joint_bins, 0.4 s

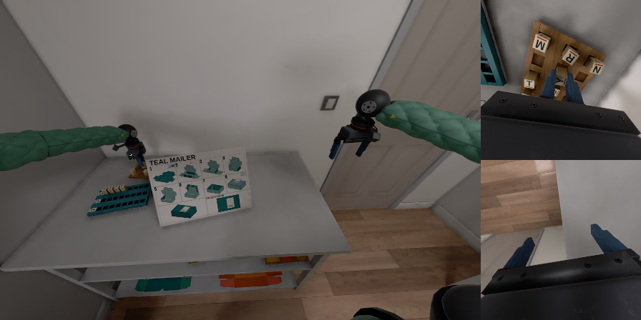R joints 59 83 -52 120 -90 98 -144, 601 -517 1081, 0 0 -100, 0 100 0, 110. L joints 91 42 -116 64 -78 67 108, 956 456 856, 0 0 -100, 100 -3 0, 19. Torso joints 708. Base. Camera 149 -14 1478, 77 -11 -63, -15 -99 0

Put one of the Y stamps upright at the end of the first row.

128 128 128 128 128 128 128 255 134 132 132 135 125 136 85 21 128 128 128 128
